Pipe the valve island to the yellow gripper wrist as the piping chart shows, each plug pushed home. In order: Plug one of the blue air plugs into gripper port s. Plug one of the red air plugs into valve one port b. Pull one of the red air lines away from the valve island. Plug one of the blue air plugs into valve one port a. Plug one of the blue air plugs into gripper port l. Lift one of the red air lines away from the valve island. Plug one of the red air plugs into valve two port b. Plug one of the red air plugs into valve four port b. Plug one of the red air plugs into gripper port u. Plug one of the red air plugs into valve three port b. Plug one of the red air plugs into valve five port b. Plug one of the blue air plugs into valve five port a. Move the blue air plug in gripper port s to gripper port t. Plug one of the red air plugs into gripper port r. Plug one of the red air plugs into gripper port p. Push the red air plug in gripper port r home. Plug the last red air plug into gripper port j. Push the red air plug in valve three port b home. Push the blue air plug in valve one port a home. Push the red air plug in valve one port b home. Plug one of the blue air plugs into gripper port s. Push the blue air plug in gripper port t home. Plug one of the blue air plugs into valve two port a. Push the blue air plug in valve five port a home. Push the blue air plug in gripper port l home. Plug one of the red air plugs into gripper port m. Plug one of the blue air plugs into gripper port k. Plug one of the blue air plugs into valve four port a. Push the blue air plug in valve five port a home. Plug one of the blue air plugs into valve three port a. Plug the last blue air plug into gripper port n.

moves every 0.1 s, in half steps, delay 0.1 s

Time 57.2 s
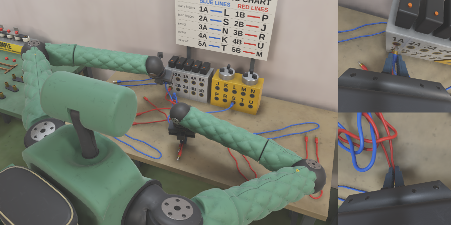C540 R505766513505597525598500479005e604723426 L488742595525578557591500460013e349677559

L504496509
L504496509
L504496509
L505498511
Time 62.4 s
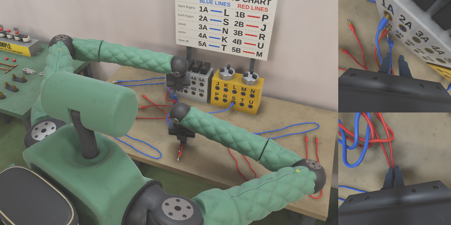C540 R505766513505597525598500479005e604724426 L500746581499591542600500503023e376675566

L496510500496488500503
L492526502488478499500
L493536503488478499500
L494540501490482498495e517518503
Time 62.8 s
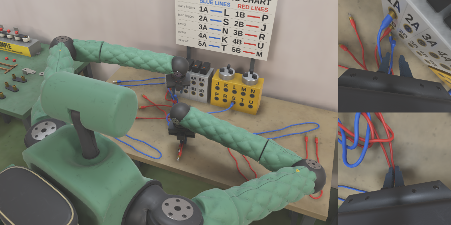C540 R505766513505597525598500479005e604724426 L499751582495593536599500514026e377678567

L497538499e517518503
L498536496
L498538496
L499538498
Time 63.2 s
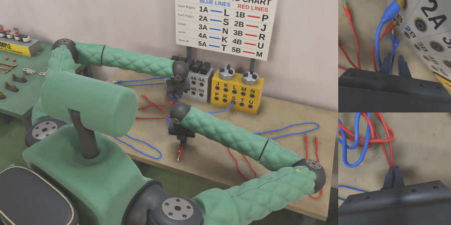C540 R505766513505597525598500479004e604724426 L498760582494594534598500518020e378681567

L501528497500500500500
L501522497
L501518497
L499514498
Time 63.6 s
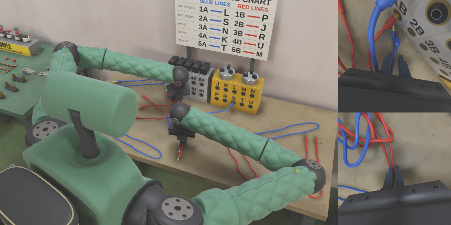C540 R505766513505597525598500479005e604724426 L499766582494594534598500518020e379684567

L498508496
L500504496
L501500497
hold
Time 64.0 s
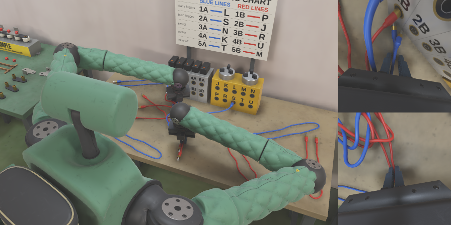C540 R505766513505597525598500479005e604724426 L499767582494594534598500518020e379685567

L499496498500500500480
hold
hold
hold
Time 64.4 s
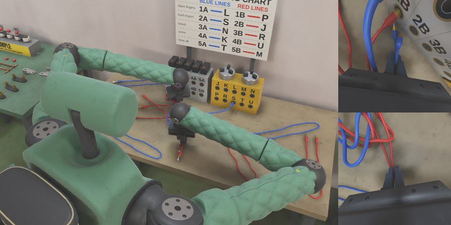C540 R505766513505597525598500479005e604724426 L498767582494594534598500518006e379685567

hold
hold
L510496489500516500500e512500501
L519494480500536500500e512496501
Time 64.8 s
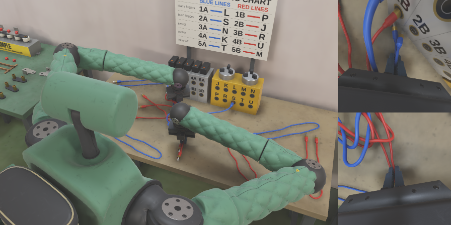C540 R505766513505597525598500479005e604724426 L499768582495594534599500515006e379685567

L528490471498552501500e507496501
L533488467497560499500e503498501
L535490461497566499500e504502500
L537490461498568501500e507502501
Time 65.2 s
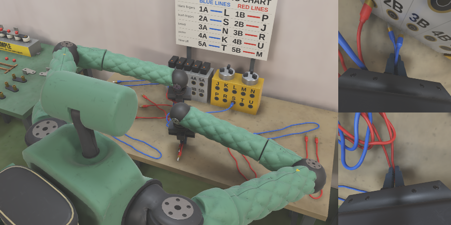C540 R505766513505597525598500479005e604723426 L505766576509595531596500473006e378683567

L533492462496570502500e507504501
L530490466496568502500e507498501
L525494468496566502500e507502501
L521498470498566501500e507506501
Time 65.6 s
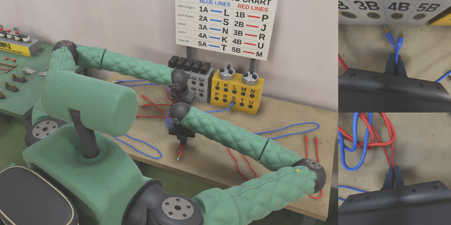C540 R505766513505597525598500479004e604724426 L512766570520595522572500431006e378682567

Re500502500 L519496471499568503500e510504502
L518498472497568504500e514504502
L516498473497566504500e519506502
L517494474499568503500
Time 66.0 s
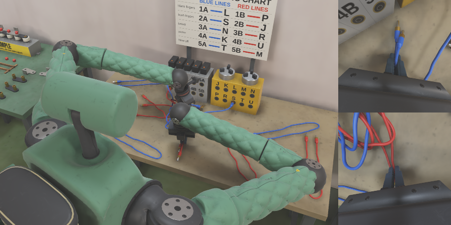C540 R505766513505597525598500479005e604723426 L516766565526596508530500405006e379682567

L516496473500566504500
L514496473500566504500
L512498479500554504500e530506503
L508496485501538502500e526504503
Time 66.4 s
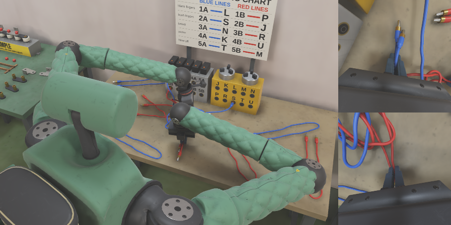C540 R505766513505597525598500479004e604724426 L518766560525597496486500401006e382683567

L506496489501522502500
hold
hold
hold
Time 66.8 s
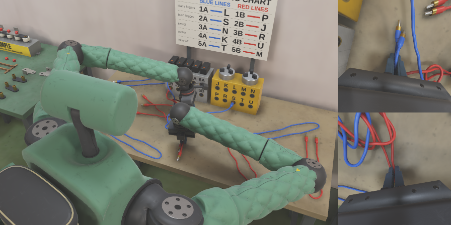C540 R505766513505597525598500479004e603723426 L519766559524597494477500403006e383683568

hold
hold
hold
hold
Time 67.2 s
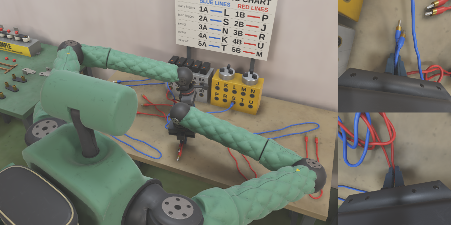C540 R505766513505597525598500479005e604723426 L519766559524597494477500403006e383683568

hold
hold
hold
R501498497500500500522
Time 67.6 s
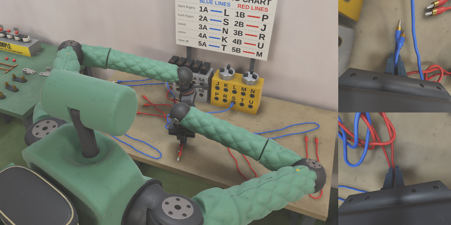C540 R505766513505597525598500479005e604723426 L519766559524597494477500403006e383683568

hold
hold
hold
hold
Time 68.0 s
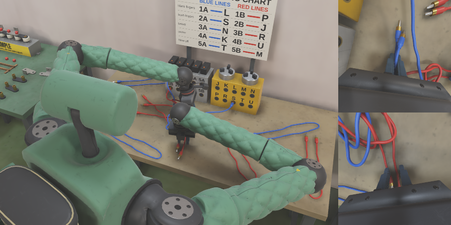C540 R505766513505597525598501479027e604723426 L519766559524597494477500403006e383683568

hold
R498490496
R498468492
R501442484
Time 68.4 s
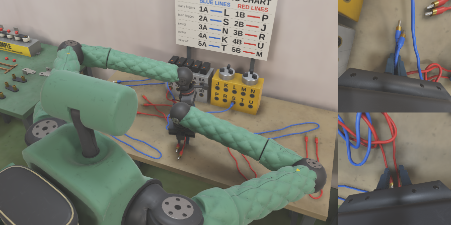C540 R505764513505597525598500479027e604722426 L519766559524597494477500403006e383683568

R515426475
R536426468502498499500
R574440454504494498500e554462422
R607456445506492499500e564464383
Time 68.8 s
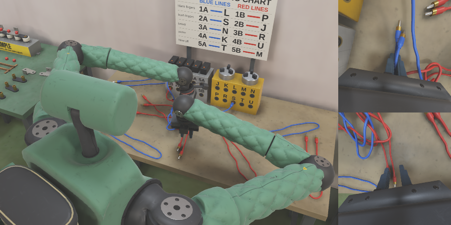C540 R512750506505596527598500481027e610714419 L519766559524597494477500403006e383683568

R626464439506492499500
R629466437506492499500
R626466439506490499500
R624468439505490497500
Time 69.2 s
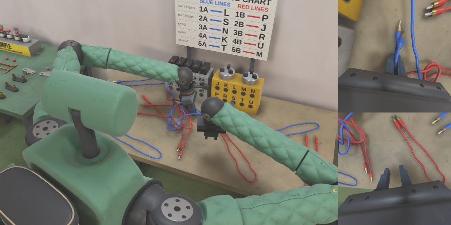C540 R539743494504595532599501487027e623708387 L519766559524597494477500403006e383683568

R624468440504492498500e527472350
R627466440506492499500e514472352 L499496498
R629466440506492499500e507472351
R626468439506492499500e498476359
